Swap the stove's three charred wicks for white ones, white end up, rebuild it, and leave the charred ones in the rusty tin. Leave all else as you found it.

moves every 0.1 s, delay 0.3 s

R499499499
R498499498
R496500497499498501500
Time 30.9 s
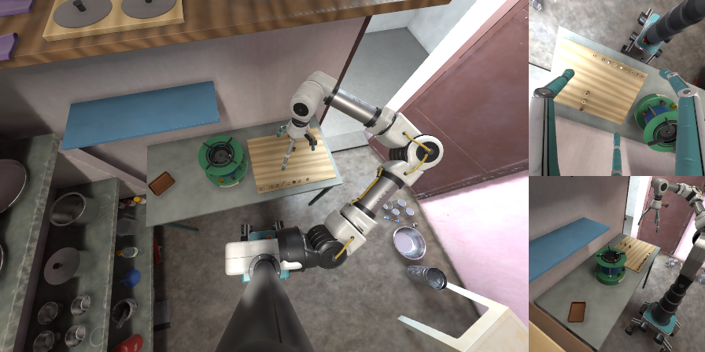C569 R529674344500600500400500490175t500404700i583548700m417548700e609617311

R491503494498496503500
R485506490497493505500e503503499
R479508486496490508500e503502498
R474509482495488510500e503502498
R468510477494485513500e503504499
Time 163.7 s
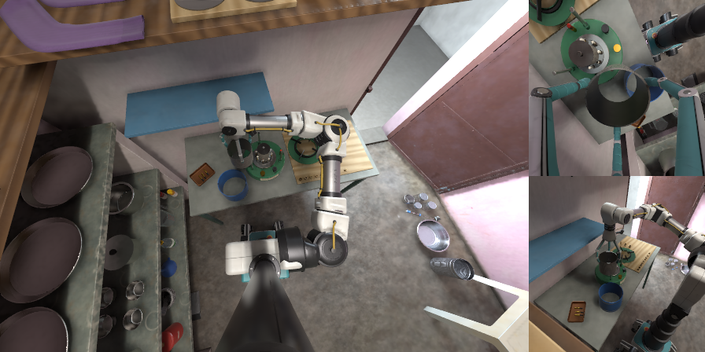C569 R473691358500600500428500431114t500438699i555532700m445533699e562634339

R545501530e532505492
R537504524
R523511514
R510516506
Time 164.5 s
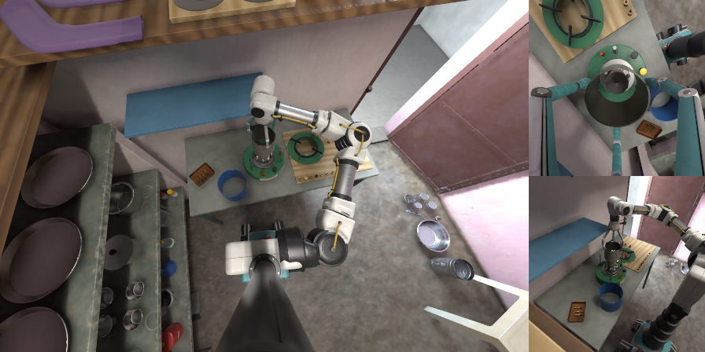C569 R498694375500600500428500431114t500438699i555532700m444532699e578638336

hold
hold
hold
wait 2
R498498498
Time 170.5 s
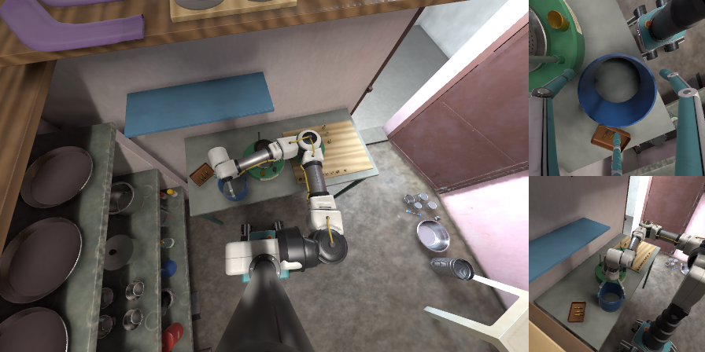C569 R453738329501600500427500431175t500404699i583548699m417548699e543660342

R499502499t500512500i490494500m510494500
Rt500501500i499500500m502499500
Rt500509503i488493504m513492504
R499498499t500519504i476486506m525485506
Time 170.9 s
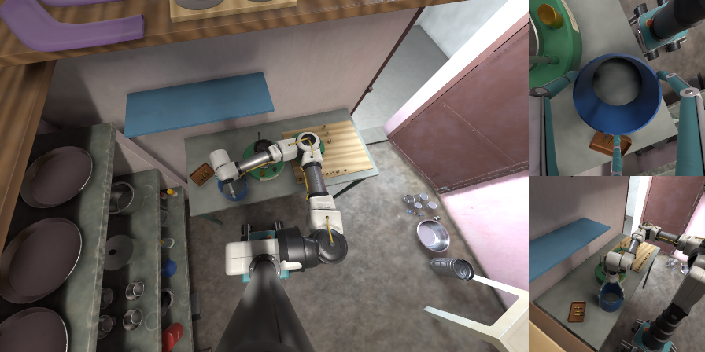C569 R453741329501600500428501431163t500414699i576544699m423545699e543662342

R499492499t500527504i467481505m534480506
R499485499
R499475499
R499470499t500524504
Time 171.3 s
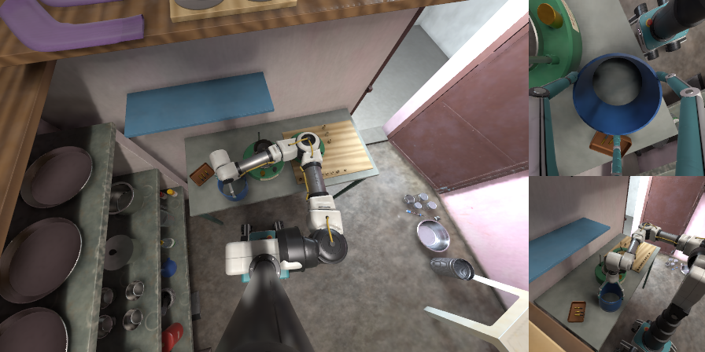C569 R453741329501600500427500431160t500415699i575543700m424544699e543662342

R499471499
R499476498
R499485499
hold
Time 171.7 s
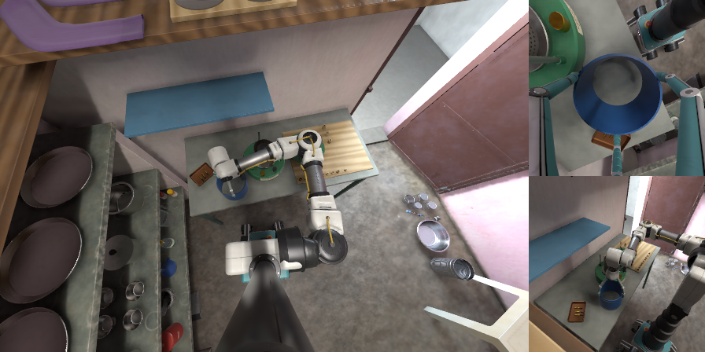C569 R453732329500600500427500431159t500416699i575544700m424544700e543657342

R499497499
hold
hold
R499486498
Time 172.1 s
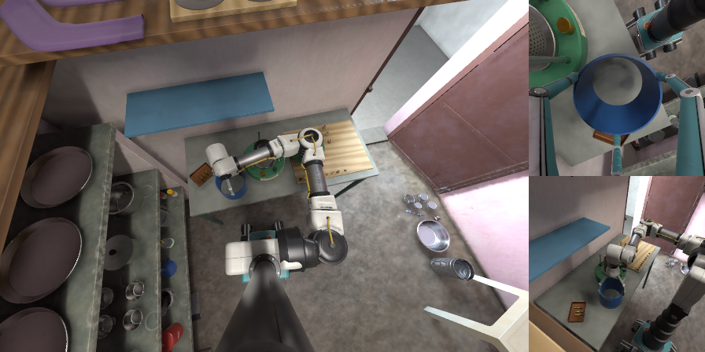C569 R453729329501600500427501431159t500416699i575544700m424544700e543655342

R499472499
R499454499
R501444499
R507437499e508464498
R516436501
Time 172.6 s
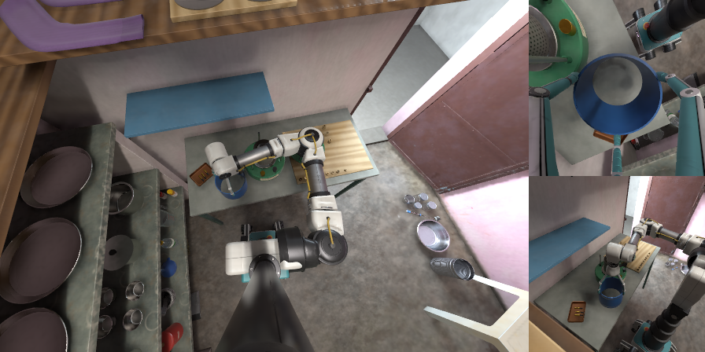C569 R453723329501600500428500431159t500416699i575544700m424544700e543651342

R527440506
R537447512
R544456521e546472492
R548464528e549471489
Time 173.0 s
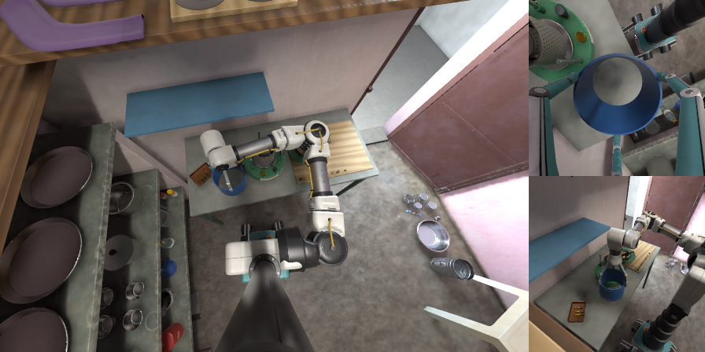C569 R457702329500600500427500431159t500416699i575544700m424545700e548639341

R548472536e548478488
R546478542
R543485548e536494490
R539489552e531491489
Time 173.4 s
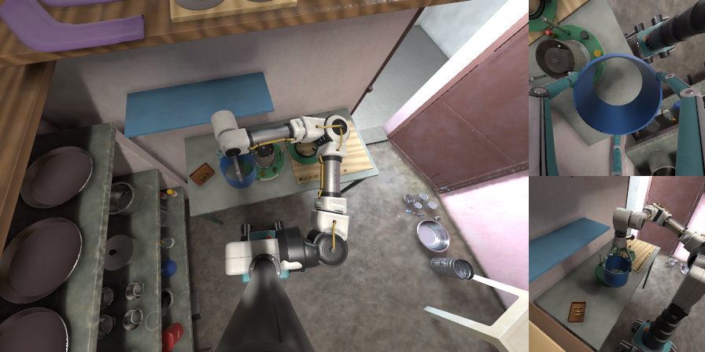C569 R472688338500600500428500431159t500416700i575544700m424545700e564630338

R536494554e524493491
R532498555
R527502551
R520507543
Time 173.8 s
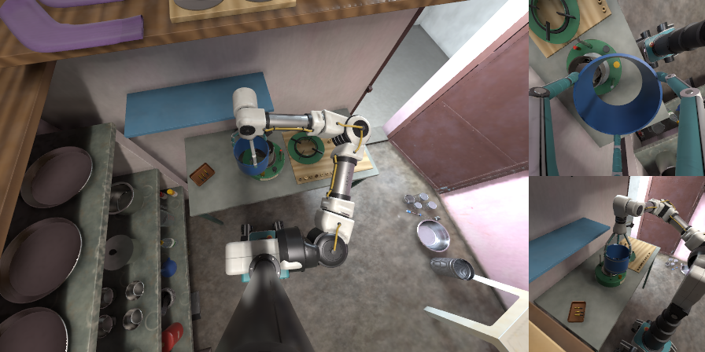C569 R487683355500600500428500431159t500416699i575544700m424544700e575627334

R512513527
R505517513
R501514503
hold
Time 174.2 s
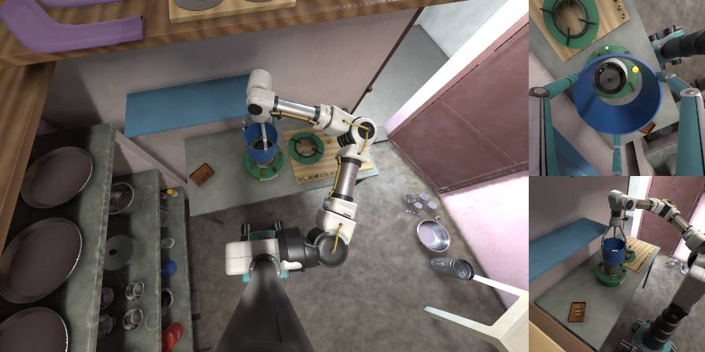C569 R496685373500600499428500431159t500416699i575544700m424544700e577631335

hold
hold
Ri468482505
hold
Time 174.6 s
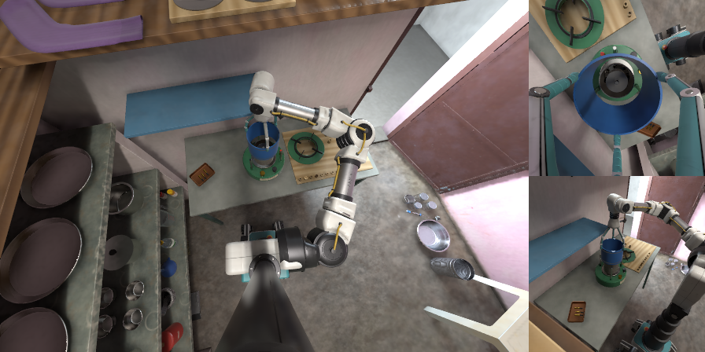C569 R497690375501600500428500431159t500416699i575544700m424544700e578633335

hold
R499500500
R500504501
R500512500
R500521499
R499531498e505514501
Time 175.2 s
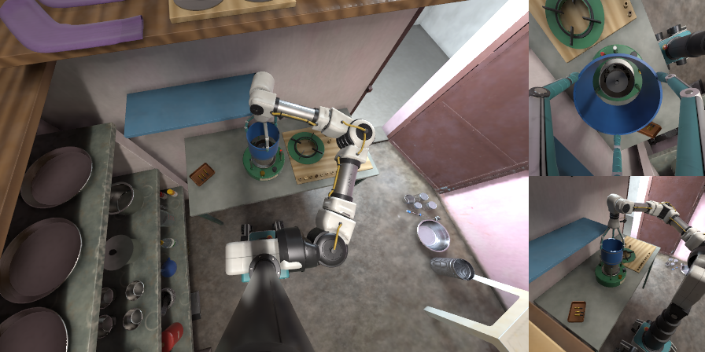C569 R497690375501600500428501431159t500416700i575544700m424545700e578634335

R499539499
R499544499
R499545499
R499542499
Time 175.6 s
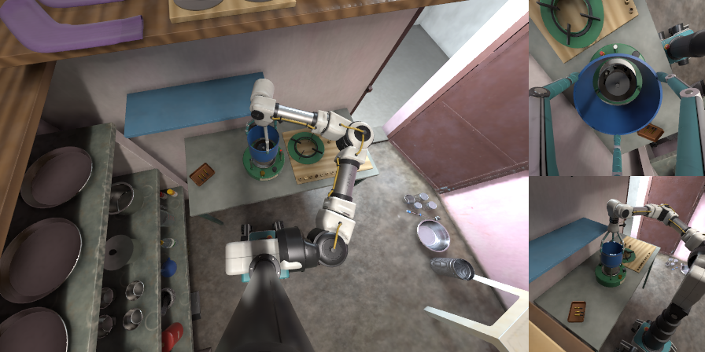C569 R498700376501600500427501431159t500416700i574544700m424545700e579638336

R500536498
R499527498
R499519499
R499514499e501507500
